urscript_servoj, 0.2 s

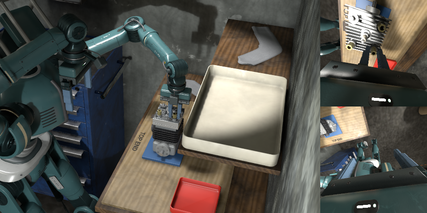R joints 164 32 -117 89 -31 110 -127, 311 -166 527, 0 0 -100, 0 -100 0, 110. L joints 114 41 -113 90 -72 84 -43, 503 223 218, 0 0 -100, 100 5 0, 22. Torso joints 421. Base. Camera 799 -1071 1240, -21 77 -60, 96 29 3
servoj([2.8579, 0.5609, -2.0399, 1.5499, -0.5377, 1.9235, -2.2253]) # right
rq_move(0) # right
servoj([1.9953, 0.7223, -1.9655, 1.5785, -1.2553, 1.4643, -0.7423]) # left
rq_move(204) # left
set_torso([0.421])
set_base([0.000, 0.000, 0.0000])

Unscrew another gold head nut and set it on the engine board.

servoj([1.9725, 0.7349, -1.9259, 1.5855, -1.2796, 1.4808, -1.1170]) # left
rq_move(190) # left
